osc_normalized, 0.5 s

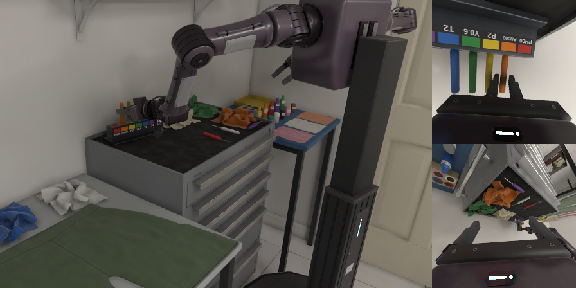R 404 -188 1158, 35 66 -67, -88 47 0, 110. L 572 483 1077, 94 26 -24, -27 96 0, 21. Base. Camera -652 1168 1545, 67 -64 -39, -67 -74 7

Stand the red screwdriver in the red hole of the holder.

[-0.003, -0.001, 0.001, 0.000, 0.000, 0.000, -1.00, -0.195, -0.170, 0.019, -0.019, 0.153, -0.170, 0.53, 0.000, 0.000, 0.000]
